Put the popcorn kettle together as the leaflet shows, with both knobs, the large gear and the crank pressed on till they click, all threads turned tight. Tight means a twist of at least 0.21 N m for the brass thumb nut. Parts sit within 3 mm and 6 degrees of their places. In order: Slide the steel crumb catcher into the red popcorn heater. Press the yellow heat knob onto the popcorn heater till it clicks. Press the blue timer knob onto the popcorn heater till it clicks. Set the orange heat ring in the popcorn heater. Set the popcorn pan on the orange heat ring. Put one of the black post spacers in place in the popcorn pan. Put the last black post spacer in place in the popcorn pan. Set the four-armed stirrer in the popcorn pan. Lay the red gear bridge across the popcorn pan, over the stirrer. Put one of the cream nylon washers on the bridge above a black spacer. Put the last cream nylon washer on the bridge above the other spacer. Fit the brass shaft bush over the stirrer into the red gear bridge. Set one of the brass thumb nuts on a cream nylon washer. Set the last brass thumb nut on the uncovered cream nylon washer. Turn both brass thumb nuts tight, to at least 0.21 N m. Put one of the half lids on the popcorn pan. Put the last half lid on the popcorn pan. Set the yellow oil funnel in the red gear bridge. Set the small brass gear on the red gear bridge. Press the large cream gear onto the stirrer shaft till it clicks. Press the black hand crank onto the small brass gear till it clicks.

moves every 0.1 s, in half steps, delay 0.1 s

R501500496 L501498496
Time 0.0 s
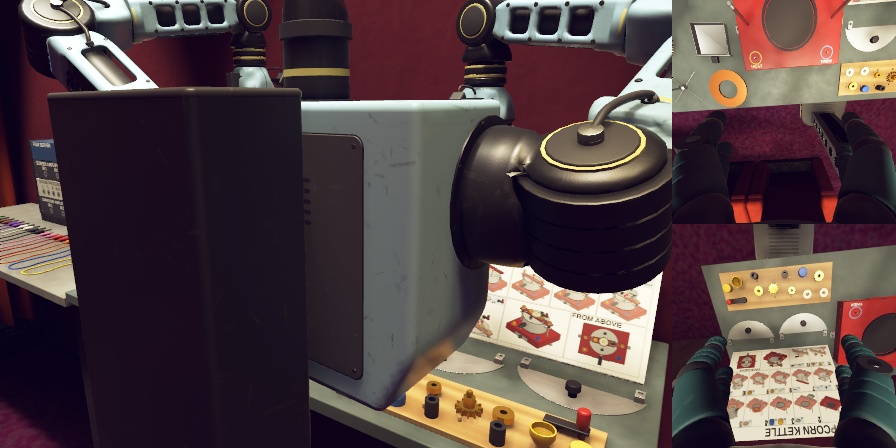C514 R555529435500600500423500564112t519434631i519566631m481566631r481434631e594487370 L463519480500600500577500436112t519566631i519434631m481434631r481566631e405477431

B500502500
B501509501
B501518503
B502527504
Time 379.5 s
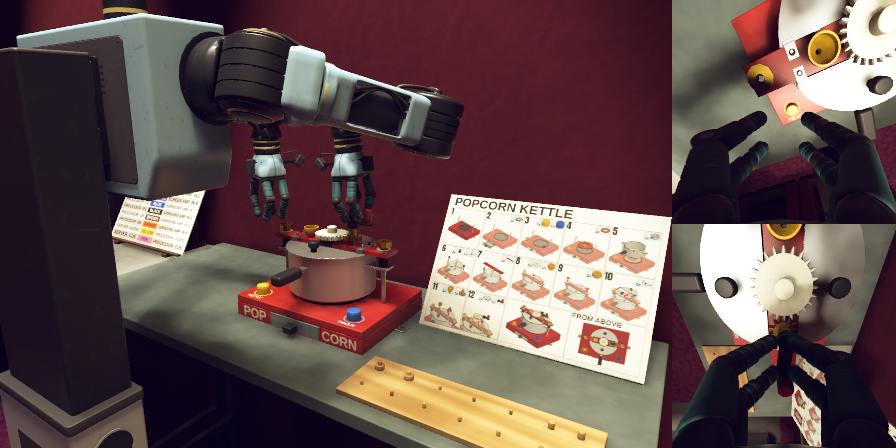C514 R511560507510599494557499582009t519488632i519513633m481512632r481489631e536510440 L462562522500600500551500414033t518525631i519475631m481475631r481525631e391495546

Rt500489499i500534500m500512499r500487499
Ri500509497
Rt500489500i500493496m500509500
Rt500496500i500485497r500496500
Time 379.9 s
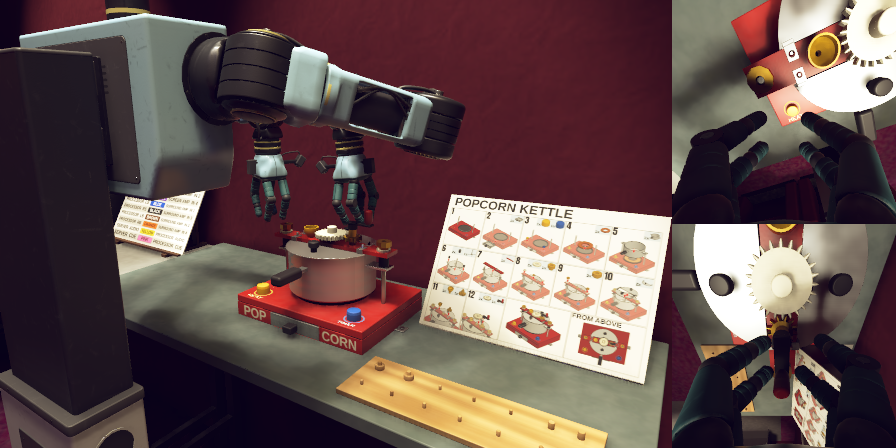C514 R512561507511599493557500582041t519477631i519535634m481522631r481478631e536510440 L463562523500600500551500414033t518525631i519475631m481475631r481525631e390495546

Rt500499500
Rt500501500i500494498
Ri500497499
hold
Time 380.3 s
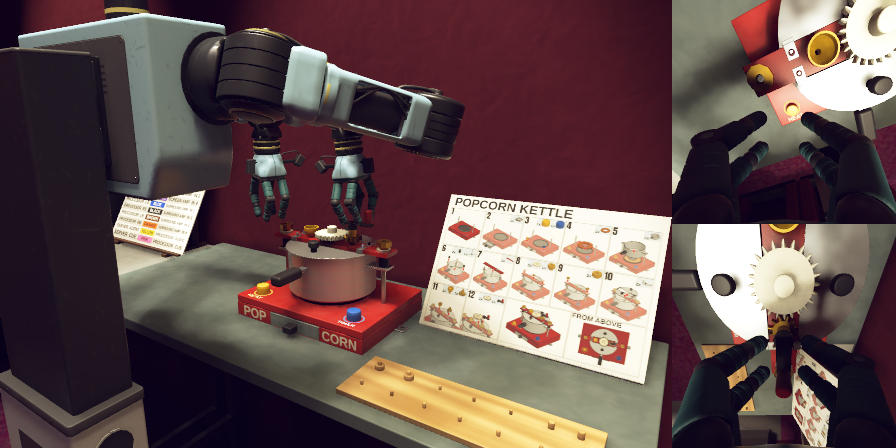C514 R511561507511599493557500582031t519477631i519524631m481523631r481476631e536510440 L462562522500600500551500414033t518525631i519475631m481475631r481525631e390495546

hold
hold
R501496494502500502500
R506494491501502504500
R508492489503502505500
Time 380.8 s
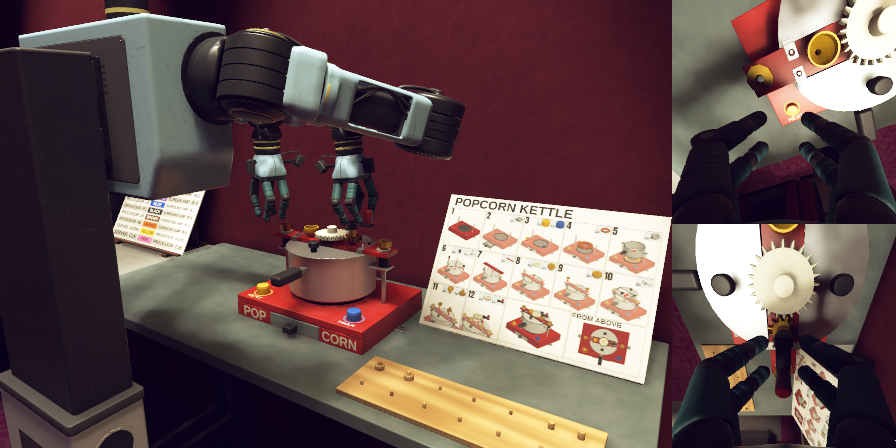C514 R512561506510599493557500582031t519477631i519524631m481523631r481476631e536510439 L462562522500600500551500414033t518525631i519475631m481475631r481525631e390495546

R508492487
R506494491502502502500
hold
hold
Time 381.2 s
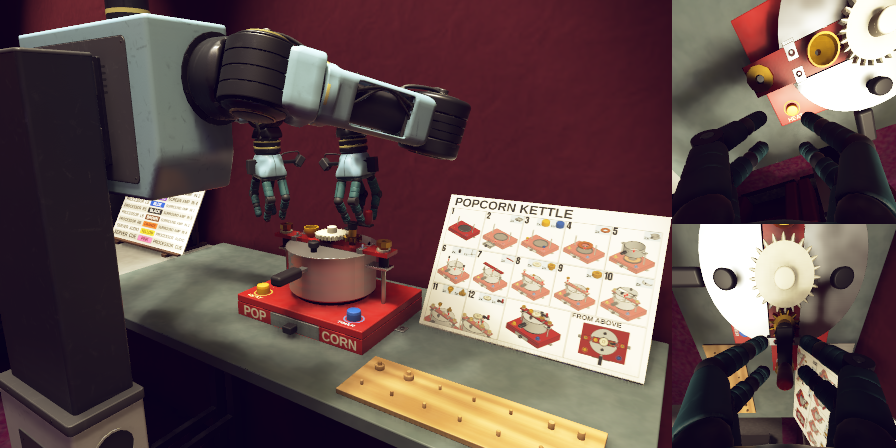C514 R513560505508599494558500582031t519477631i519524631m481523631r481476631e537510437 L463562522500600500551500414033t518525631i519475631m481475631r481525631e390495546

hold
Rt500505500i500494500m500494500r500505500
Rt500503500i500497500m500497500r500502500
Rt500507498i500489497m500489497r500511497
Rt500505500i500495500m500495500r500505500
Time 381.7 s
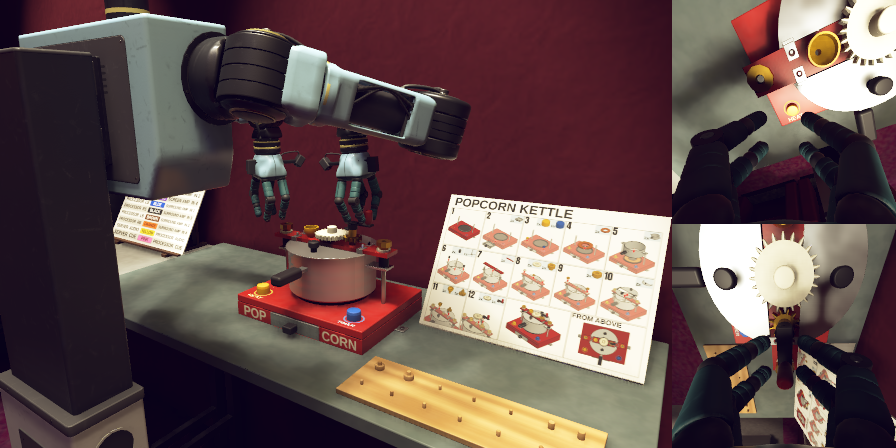C514 R513560505508599494558500581024t519480631i519520631m481520631r481479631e537510437 L462562523500600500551500414033t518525631i519475631m481475631r481525631e390495546

Ri500496500m500496500
Rt500502501i500498501m500502501r500497501
Rt500504501i500497501
Rt500505498i500492497m500491497r500509497
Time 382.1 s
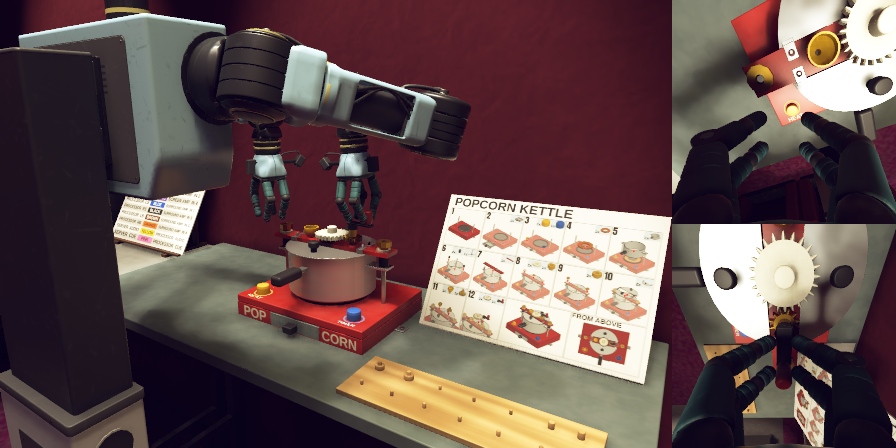C514 R513560505508599494558500581014t519485631i519515631m481516631r481482631e537509437 L462562522500600500551500414033t518525631i519475631m481475631r481525631e390495546

Rt500511495i500482492m500479492r500521492
Rt500501500i500499500m500496500r500503500
Rt500502500i500497499m500494498r500505498
Rt500502500i500498500m500492497r500507498
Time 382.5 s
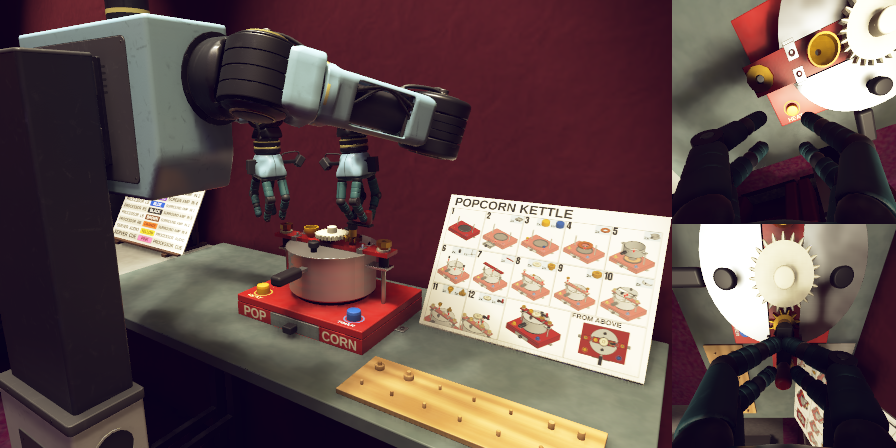C514 R513560505508599494558500581000t519491630i519507629m481514631r481484630e537509437 L462562522500600500551500414033t518525631i519475631m481475631r481525631e390495546

Rt500508497i500489495m500484493r500515494
Rt500510495i500485492m500479490r500520491
Rt500506497i500491495m500484493r500515493
Rt500495502i500508503m500499501r500503501
Rt500494502r500504501
Rt500495502m500498501r500505501
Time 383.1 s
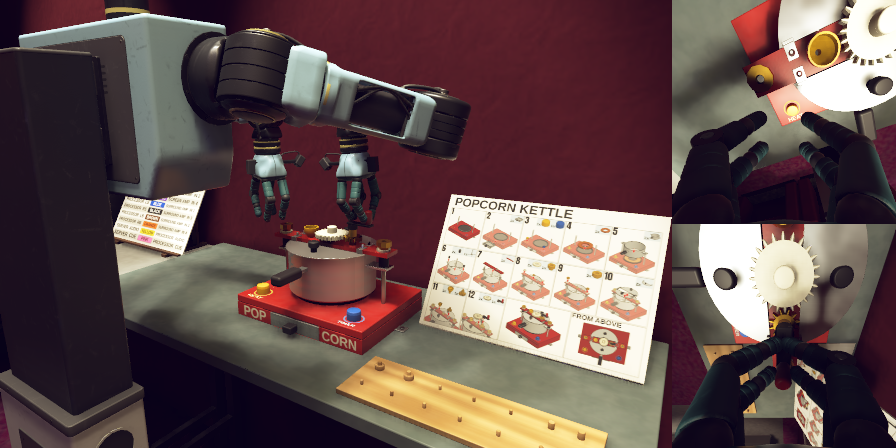C514 R513560505508599494558500581002t519490630i519508629m481515632r481484631e537509437 L462562522500600500551500414033t518525631i519475631m481475631r481525631e390495546

hold
Rm500495499r500506499
Rm500494498
R498502500r500506498
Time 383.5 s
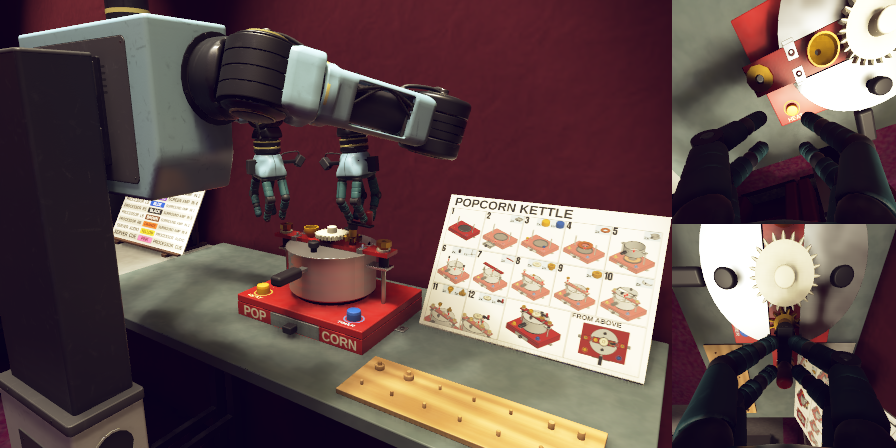C514 R513560505508599494558500581008t519488631i519512631m481516633r481486632e537509437 L463562522500600500551500414033t518525631i519475631m481475631r481525631e390495546

Rm500493497r500507498
R498504498m500493497
R498504498m500492497r500507497
R498504498r500508497
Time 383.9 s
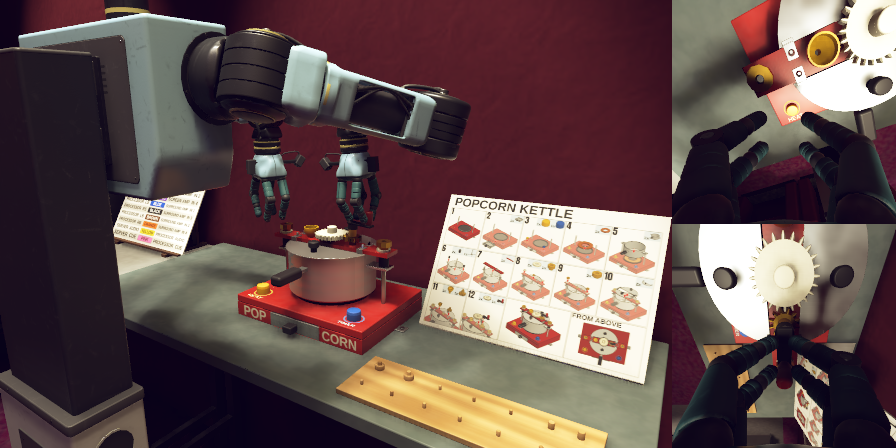C514 R513560505508599494558500581008t519488631i519512631m481515632r481486632e537510437 L463562522500600500551500414033t518525631i519475631m481475631r481525631e390495546

R498504500m500491497
R498504500r500509497
Rm500490496
Rr500509496
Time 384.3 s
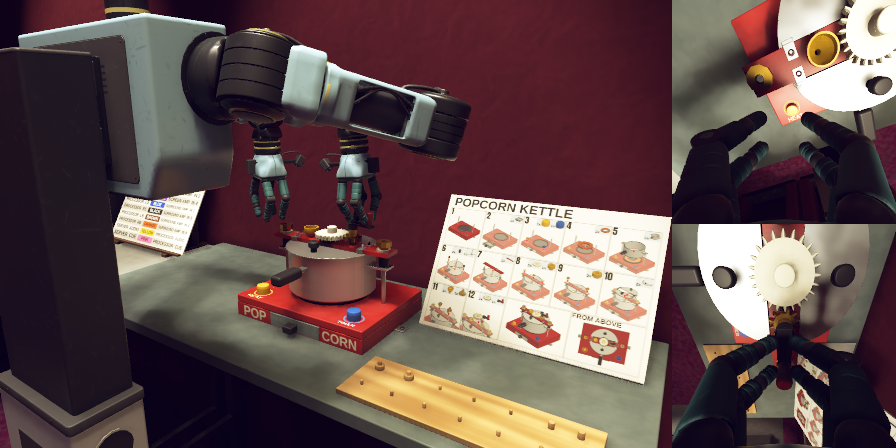C514 R513560505508599494558500581008t519488631i519512631m481515632r481486632e537510437 L463562522500600500551500414033t518525631i519475631m481475631r481525631e390495546

Rm500489496r500510496
hold
Rm500489496
Rt500502499i500497499m500492497r500508497
R498506500t500508497i500488495m500486494r500515494
R498510500t500514494i500479490m500477489r500524489
R498512500t500516492i500476486m500471484r500529484
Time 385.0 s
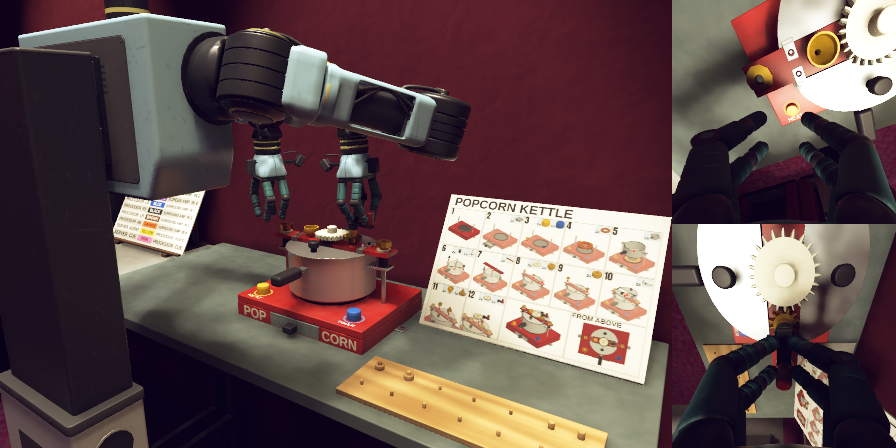C514 R513560505508599494558500581001t519491629i519509630m481514631r481486632e537510437 L463562522500600500551500414033t518525631i519475631m481475631r481525631e390495546

R496516499t500512494i500480489m500475487r500526486
R496520499m500476488r500525487
R498522500m500475488
R498524500t500513494i500479488m500474487r500527486
